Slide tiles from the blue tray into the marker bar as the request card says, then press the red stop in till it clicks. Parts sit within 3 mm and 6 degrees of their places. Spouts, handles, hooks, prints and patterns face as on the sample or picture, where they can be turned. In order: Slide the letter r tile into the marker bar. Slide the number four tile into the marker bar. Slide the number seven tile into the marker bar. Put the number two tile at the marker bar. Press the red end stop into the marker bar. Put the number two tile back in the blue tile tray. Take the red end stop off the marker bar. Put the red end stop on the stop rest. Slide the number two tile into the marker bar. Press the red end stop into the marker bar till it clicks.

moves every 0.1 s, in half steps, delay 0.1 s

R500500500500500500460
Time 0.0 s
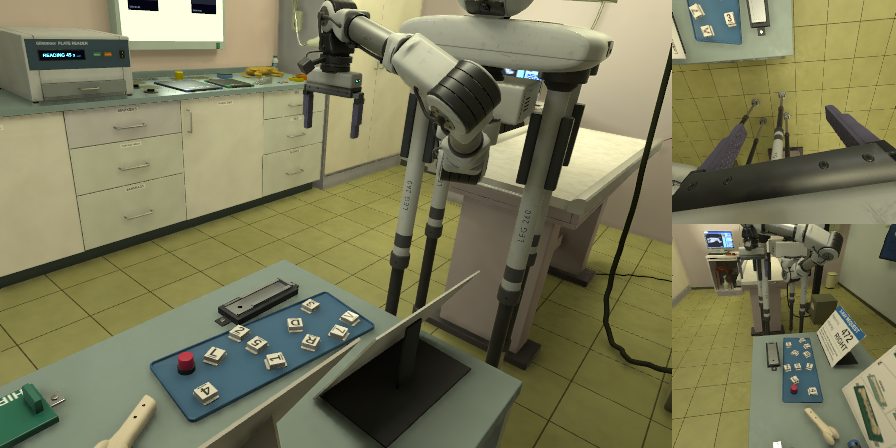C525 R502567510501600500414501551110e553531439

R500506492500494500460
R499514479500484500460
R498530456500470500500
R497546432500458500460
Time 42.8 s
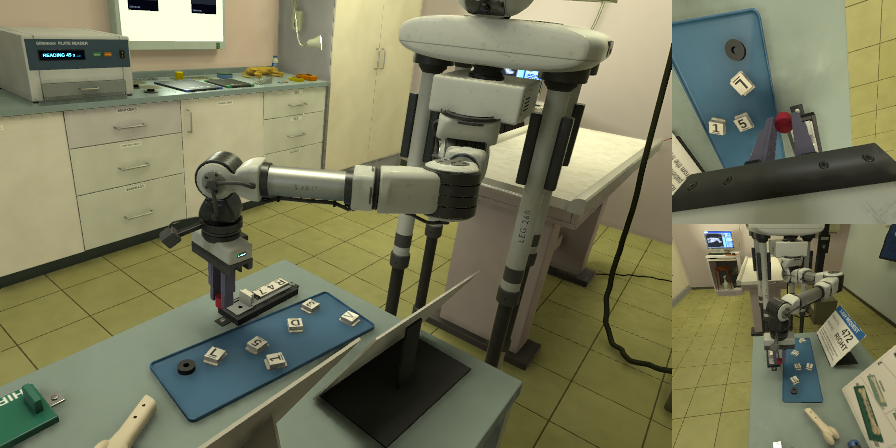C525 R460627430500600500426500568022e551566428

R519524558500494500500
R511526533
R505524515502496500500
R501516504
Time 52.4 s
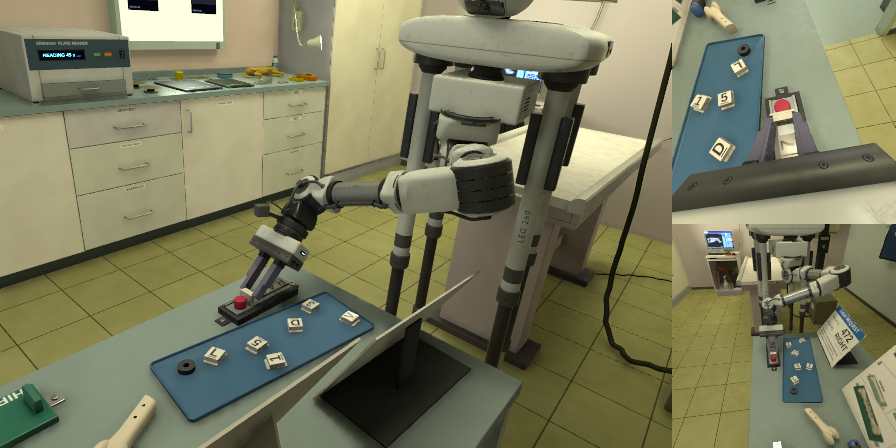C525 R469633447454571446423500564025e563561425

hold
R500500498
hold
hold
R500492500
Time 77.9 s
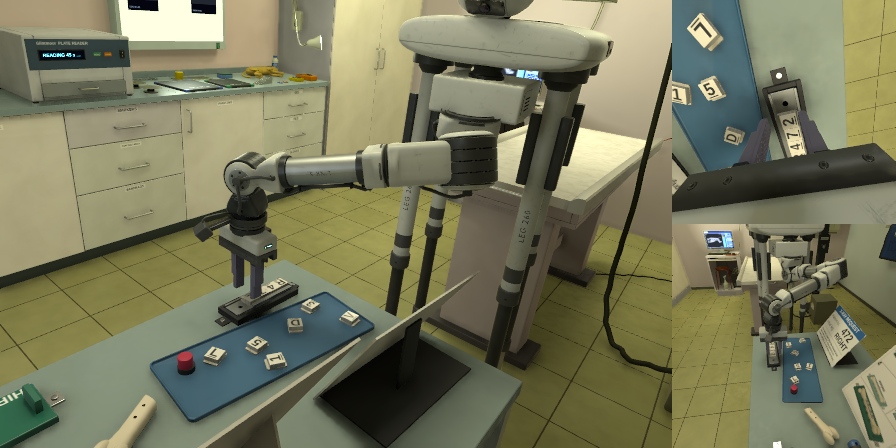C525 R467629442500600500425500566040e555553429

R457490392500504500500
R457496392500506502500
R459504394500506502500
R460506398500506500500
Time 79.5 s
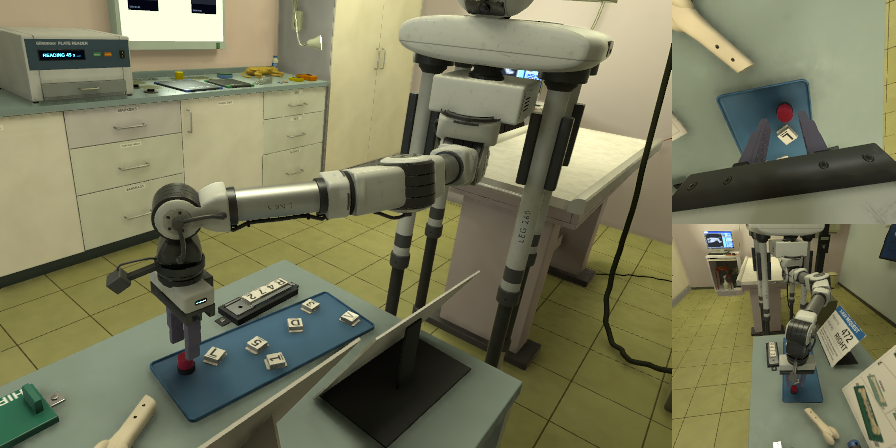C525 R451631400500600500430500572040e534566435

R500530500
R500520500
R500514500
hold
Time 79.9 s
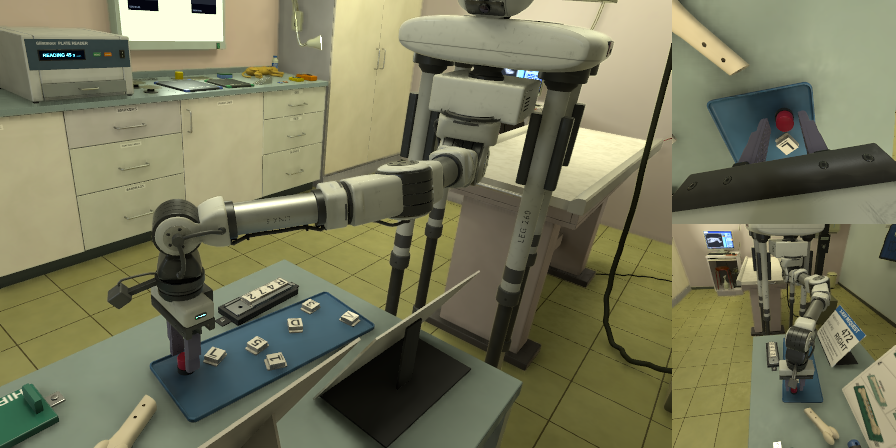C525 R451637400500600500430500572040e534570435

hold
hold
R500500498500502500471
hold
R500500500
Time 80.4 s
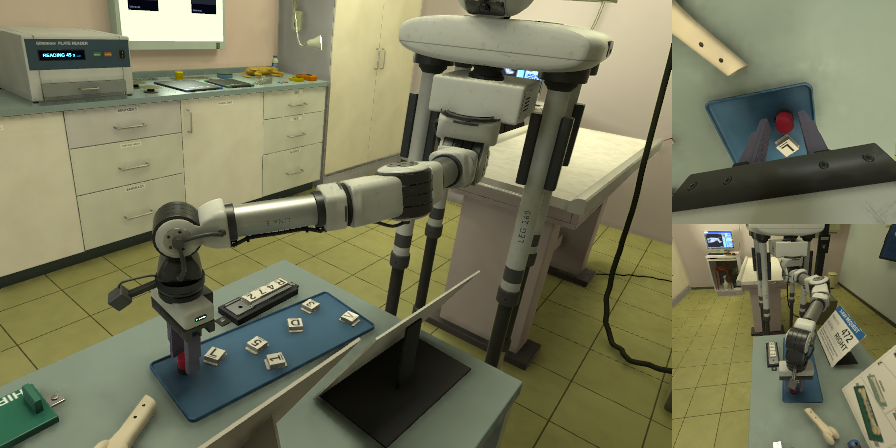C525 R451638400500600500431500572034e534570435

hold
hold
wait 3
R500486500
R501472504
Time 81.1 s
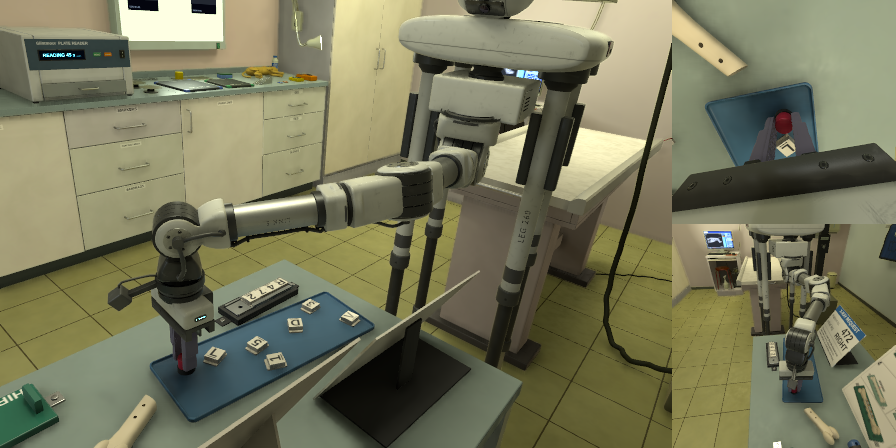C525 R451637400500600500431500572022e534570435

R506454520500498500500
R513448542
R523456569500496500500
R531472589500494500500
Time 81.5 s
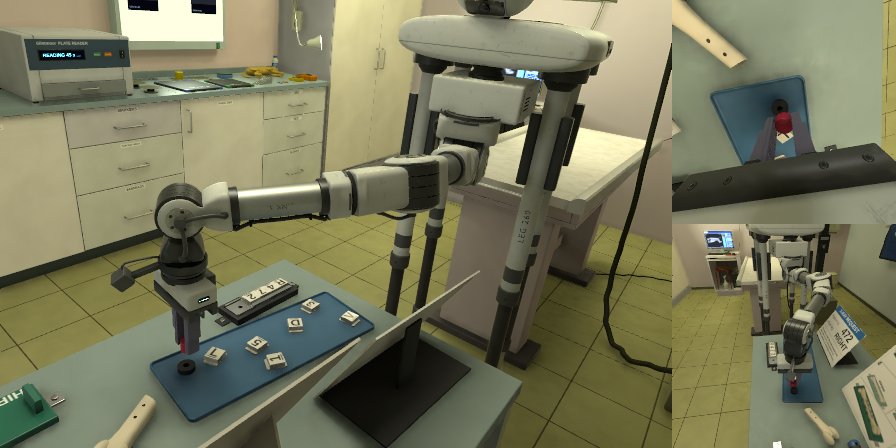C525 R452629405500600499430500572022e540563432

R534488602502494499500e553460485
R533496604502494499500
R532504600502494499500
R530510593502494500500
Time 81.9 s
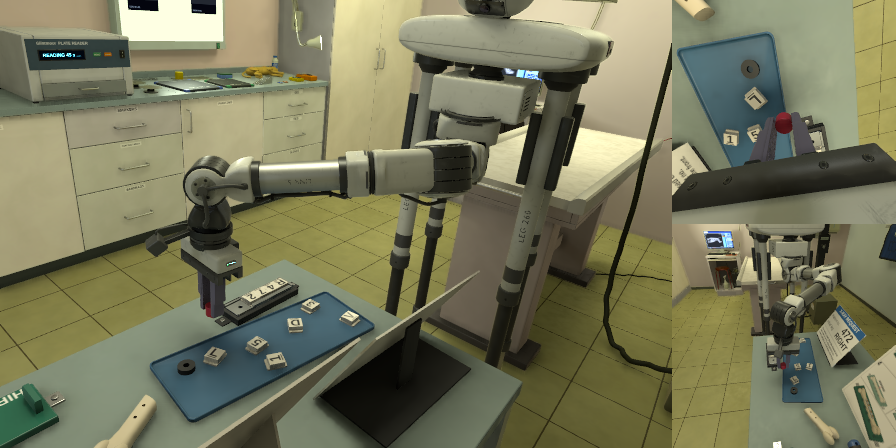C525 R459626425500600499427500568022e549556430

R523516577502494500500
R519522558500494500500
R511526533500494498500
R505524515
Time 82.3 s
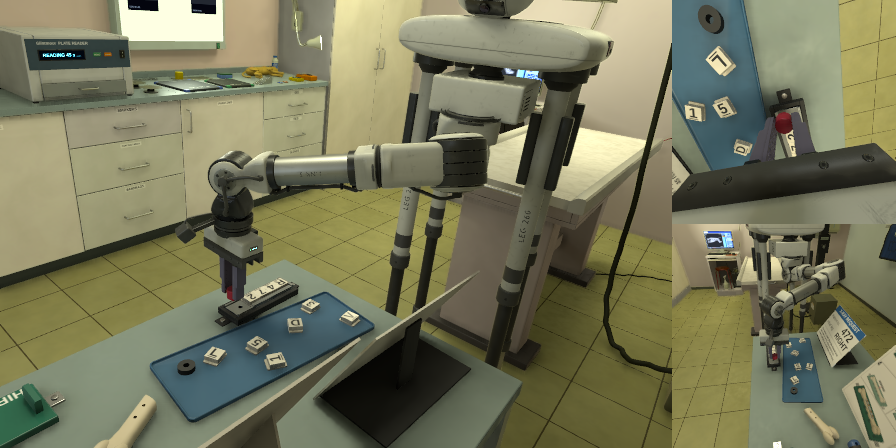C525 R463630439500600500424500565022e552555429

R499516504
hold
hold
hold
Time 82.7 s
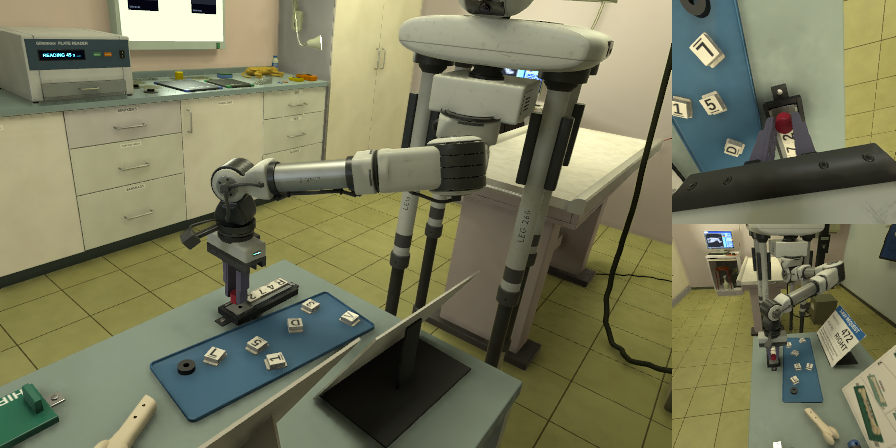C525 R464632440500600500424500565022e552556429

R506504508
R511510513
R512512511
R505512503
R500512500
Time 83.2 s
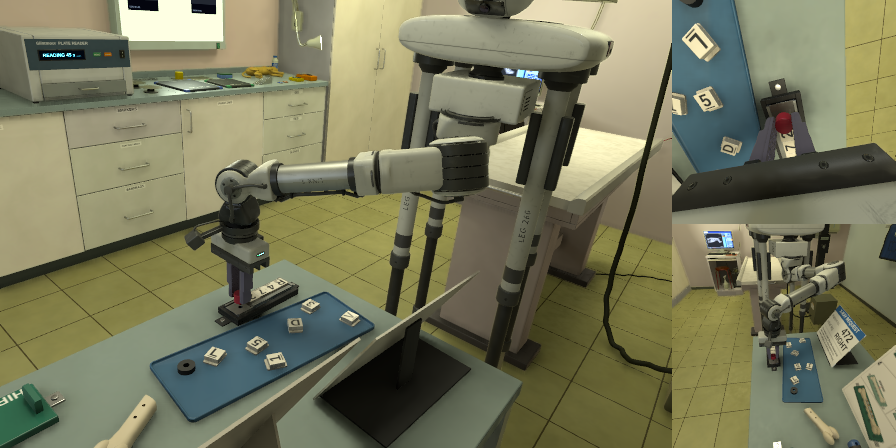C525 R465634442500600500424500565022e553556429

R498512500
hold
R500504500
hold
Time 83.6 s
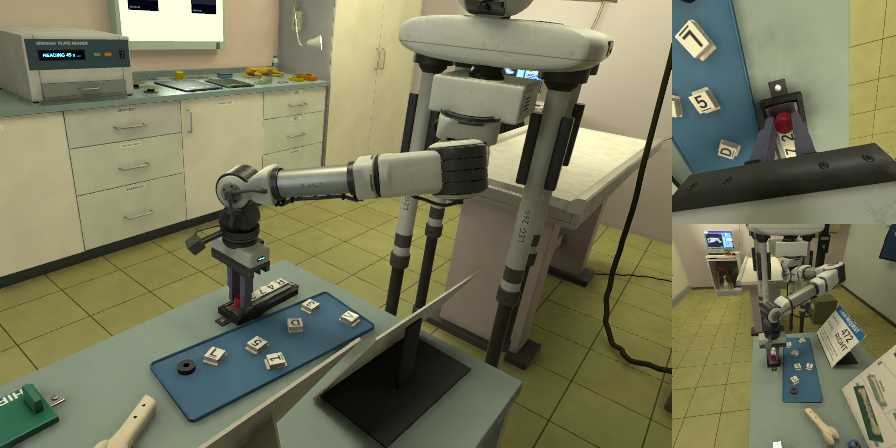C525 R465636442500600500424500565022e552557429

hold
R500504500
R500510500
R500514500
R500514500
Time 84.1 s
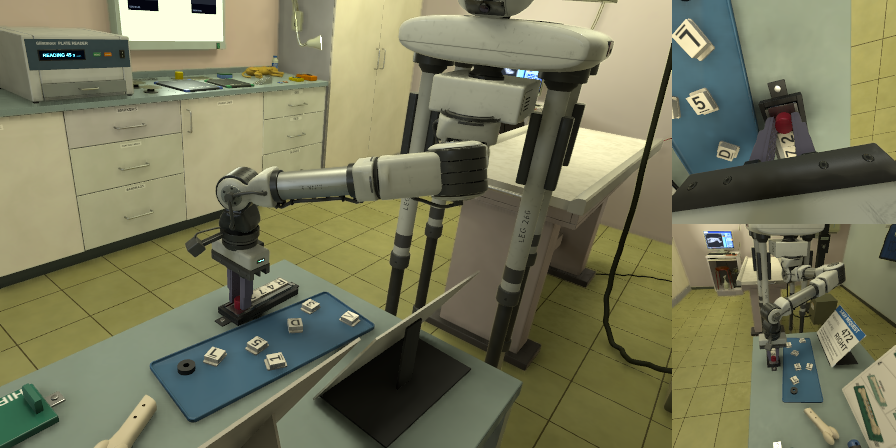C525 R465637442500600500424500565022e552558429

R500518500
R500522500
R502524500
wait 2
R502530500
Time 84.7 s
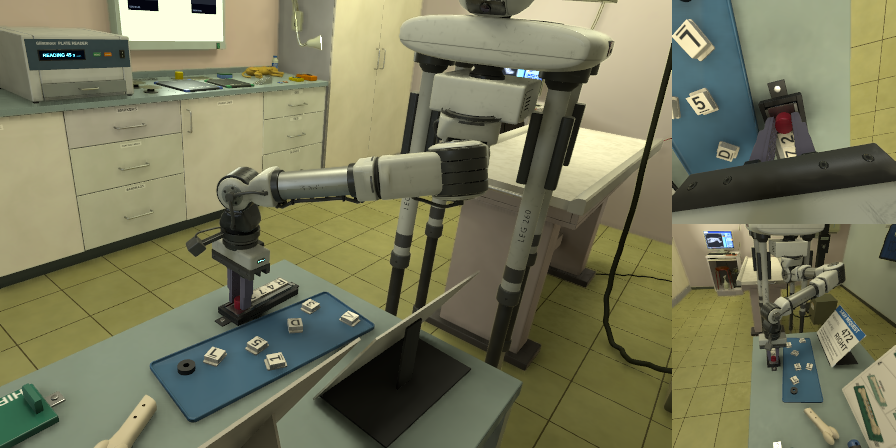C525 R465637442500600500424500565022e552558429

R502534500
R502540500
R502544500
R502544500
R502544500
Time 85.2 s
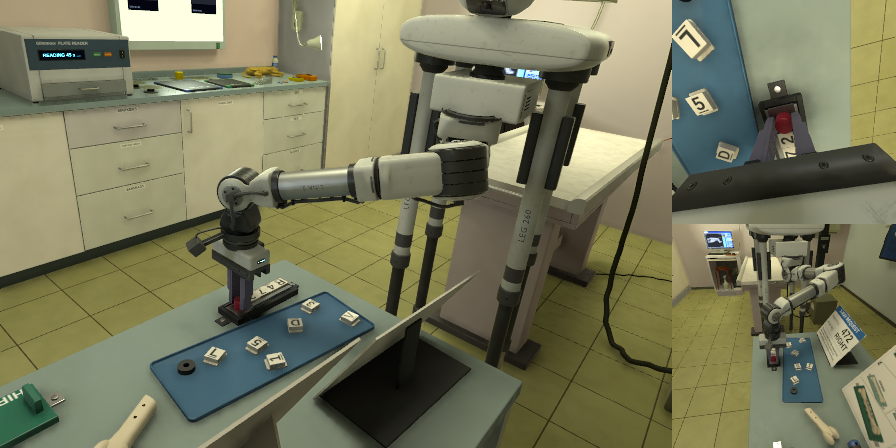C525 R465637442499600499424500565022e552558429

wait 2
R502522500
R502504500502500499520
R502500500
hold
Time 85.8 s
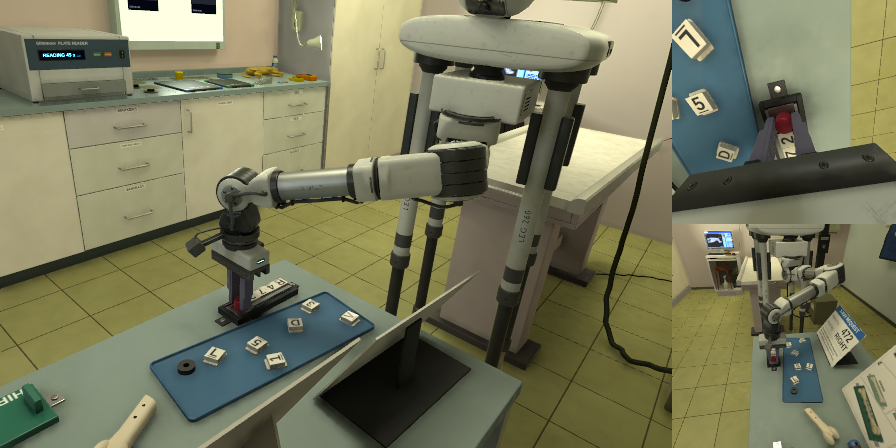C525 R465637442500600500424500565022e552558429

hold
hold
hold
R500498500
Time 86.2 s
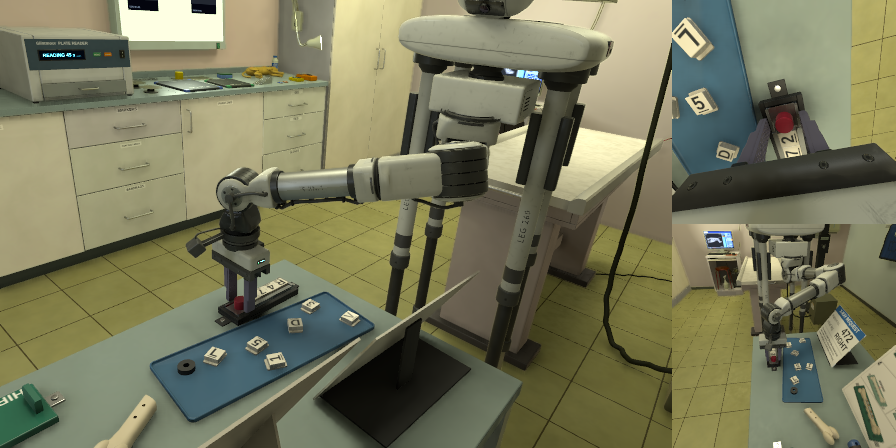C525 R465637442500600500424500565042e552558429

R500488500
R500474500
R500452500
R500432500
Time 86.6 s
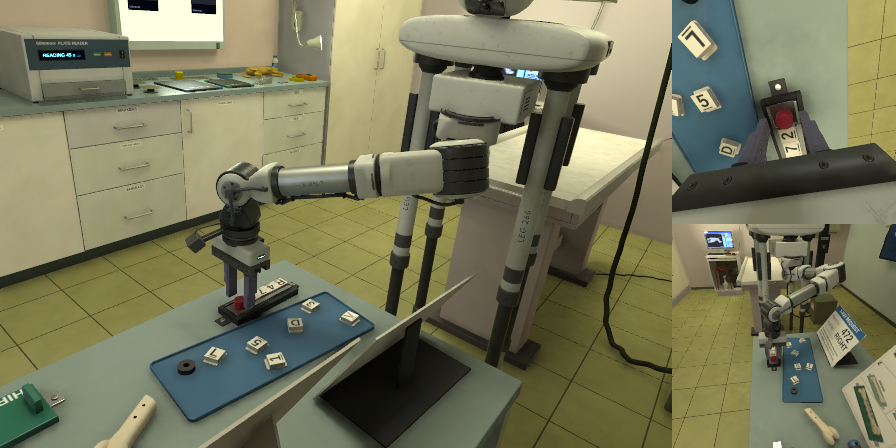C525 R465634442500600500424500565042e553557429

R501420502
R500418502
R500426502
R500440500
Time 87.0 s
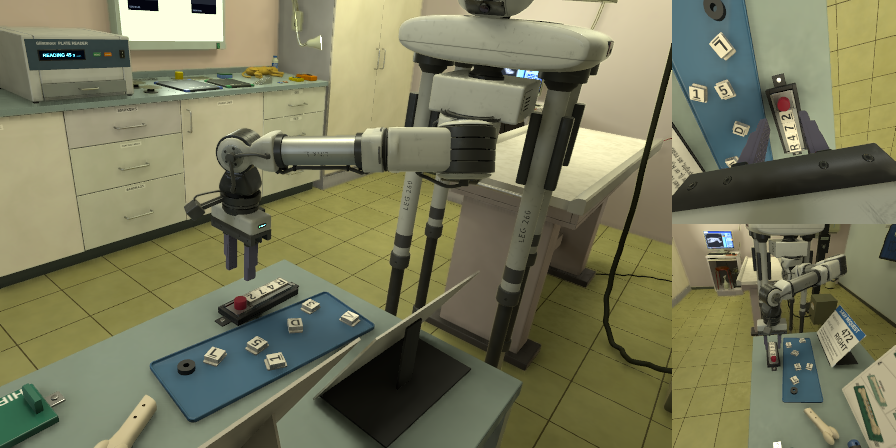C525 R465618442500600500424500565042e554550430

R500456498
R500470500e504494501
Re502502499
hold
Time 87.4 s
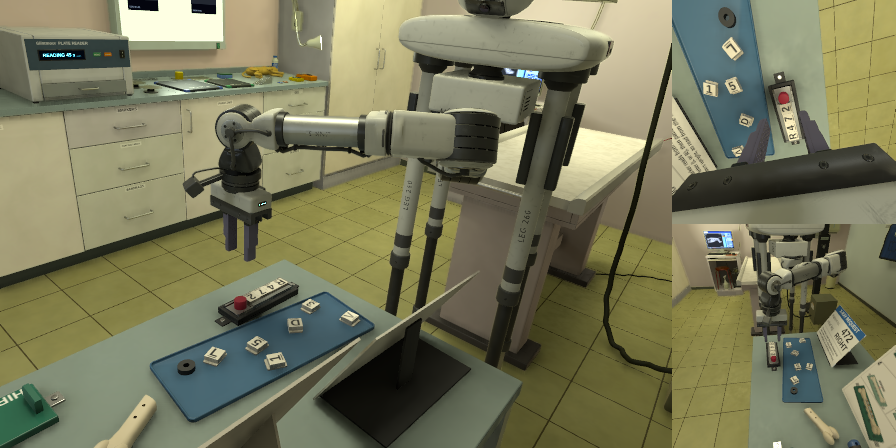C525 R465609442500600500424500564042e555546431

hold
R500500500
hold
hold
